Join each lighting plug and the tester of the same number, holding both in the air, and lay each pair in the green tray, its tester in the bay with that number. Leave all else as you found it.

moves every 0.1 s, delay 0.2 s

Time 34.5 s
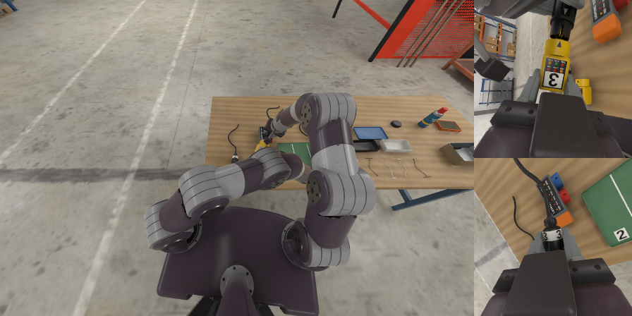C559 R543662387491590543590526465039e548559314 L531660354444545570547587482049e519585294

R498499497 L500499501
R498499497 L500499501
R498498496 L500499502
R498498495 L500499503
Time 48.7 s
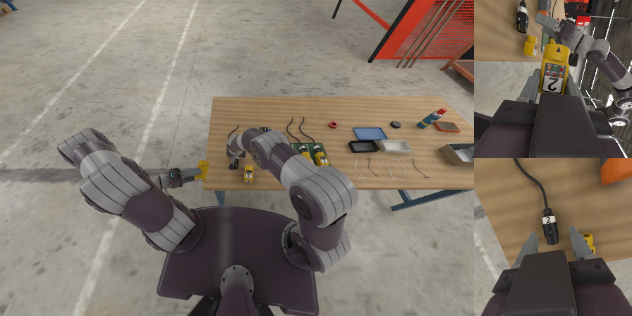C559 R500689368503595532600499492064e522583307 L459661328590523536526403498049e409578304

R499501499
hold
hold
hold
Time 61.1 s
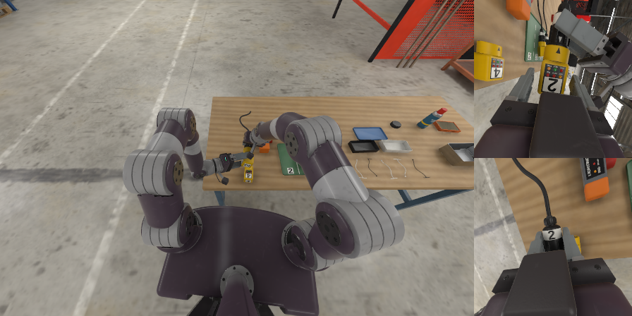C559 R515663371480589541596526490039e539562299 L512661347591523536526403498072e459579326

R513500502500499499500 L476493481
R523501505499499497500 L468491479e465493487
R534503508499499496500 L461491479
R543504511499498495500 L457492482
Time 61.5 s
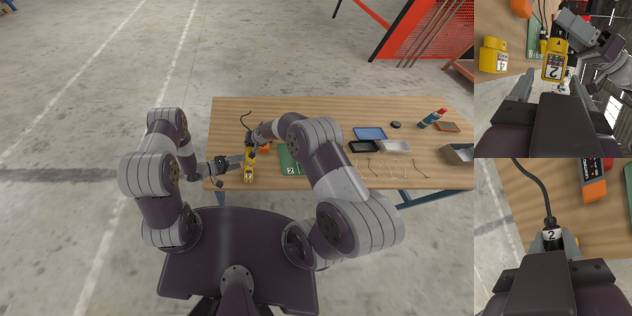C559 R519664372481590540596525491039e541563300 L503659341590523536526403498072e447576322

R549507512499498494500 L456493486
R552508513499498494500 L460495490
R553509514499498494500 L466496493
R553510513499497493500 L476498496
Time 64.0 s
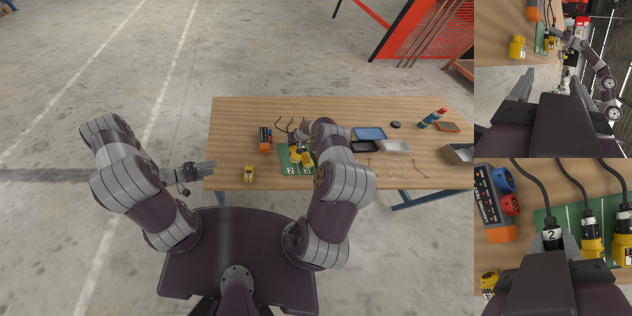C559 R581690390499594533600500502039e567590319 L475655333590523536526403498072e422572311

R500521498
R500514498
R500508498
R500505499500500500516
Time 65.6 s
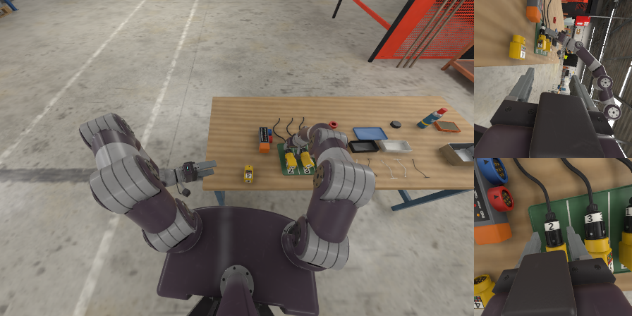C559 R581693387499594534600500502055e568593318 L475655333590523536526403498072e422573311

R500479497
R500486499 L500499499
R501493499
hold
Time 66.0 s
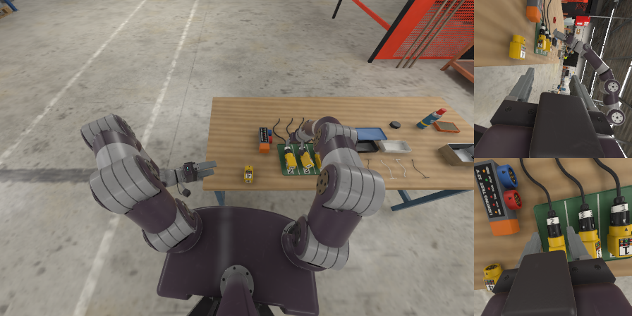C559 R581682386499594534600500502055e567583315 L475656333590523536526403498072e422573311

hold
R500499499
hold
hold
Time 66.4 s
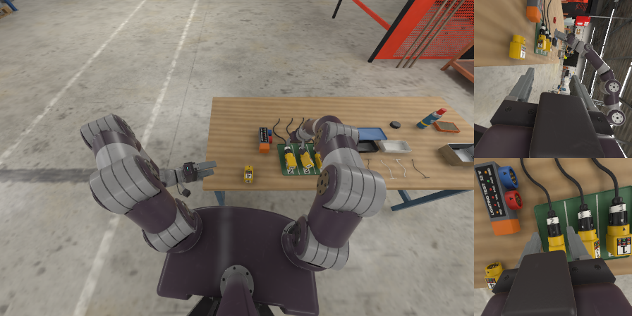C559 R581681386499594533600500502055e567582315 L475656333590523536526403498072e422573311

hold
hold
hold
hold
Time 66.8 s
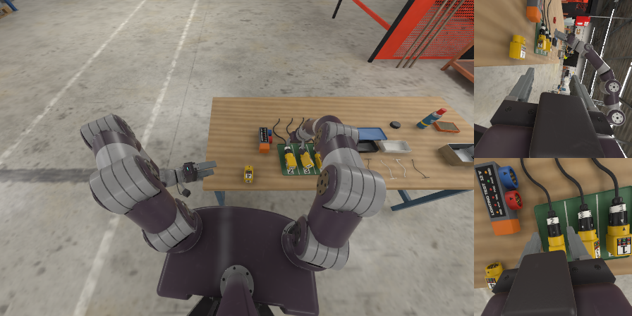C559 R581681386499594533600500502055e567582315 L475656333590523536526403498072e422573311

hold
hold
hold
hold
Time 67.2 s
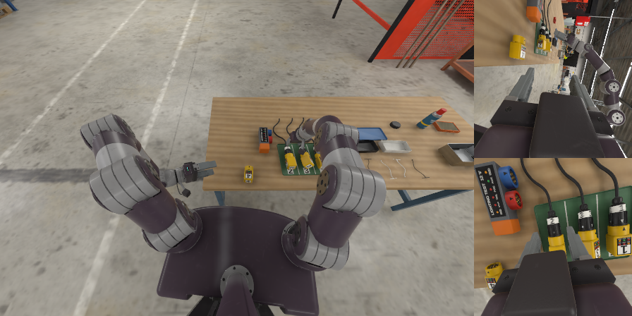C559 R581681386499594533600500502055e567582315 L475656333590523536526403498072e422573311

done
